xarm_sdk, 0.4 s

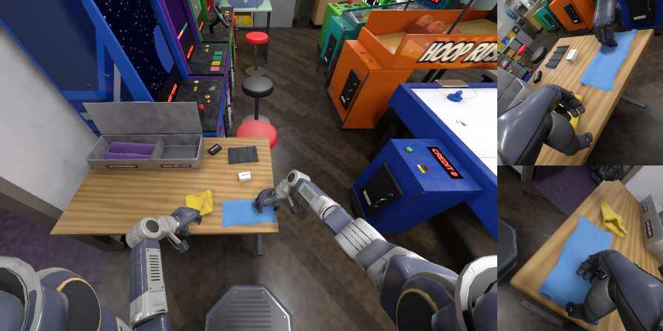R 486 -89 18, 0 -7 -100, -4 100 -7, 50, tips 15 15 125, 21 80 125, 4 79 125, -13 79 122, -27 82 109. L 372 215 102, 0 -1 -100, -87 49 0, 35, tips 15 -22 124, 21 -72 125, 4 -72 125, -13 -72 121, -27 -74 109. Base. Head 0 52. Camera 108 0 834, 61 0 -79, 0 -100 0
right.set_servo_cartesian([485.7, -89.2, 17.9, -176.1, 0.0, -177.9])
right.set_gripper_position(442)
right.move_thumb(14.9, 14.5, 124.6)
right.move_index(20.8, 79.7, 125.4)
right.move_middle(3.9, 79.3, 125.0)
right.move_ring(-12.8, 79.2, 122.0)
right.move_little(-27.3, 81.5, 108.8)
left.set_servo_cartesian([372.2, 215.5, 102.4, -179.9, -0.3, -119.7])
left.set_gripper_position(314)
left.move_thumb(14.8, -21.7, 124.1)
left.move_index(20.9, -72.0, 125.4)
left.move_middle(3.8, -72.3, 124.9)
left.move_ring(-12.8, -72.0, 121.5)
left.move_little(-27.4, -74.2, 109.3)
base.move(0.0, 0.0, 0.0)
head.move(0.0, 52.0)

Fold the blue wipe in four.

right.set_servo_cartesian([485.2, -106.6, 17.2, -175.9, 0.0, -177.9])
right.set_gripper_position(441)
right.move_thumb(15.0, 14.3, 124.6)
right.move_index(21.8, 78.8, 125.5)
right.move_middle(3.9, 79.2, 125.0)
right.move_ring(-12.7, 78.6, 122.0)
right.move_little(-27.2, 81.7, 108.8)
left.set_servo_cartesian([372.3, 215.3, 102.5, -180.0, -0.3, -119.7])
left.set_gripper_position(317)
left.move_thumb(14.9, -21.3, 124.1)
left.move_index(20.9, -72.2, 125.4)
left.move_middle(3.8, -72.4, 124.9)
left.move_ring(-12.7, -72.1, 121.4)
left.move_little(-27.3, -74.4, 109.3)
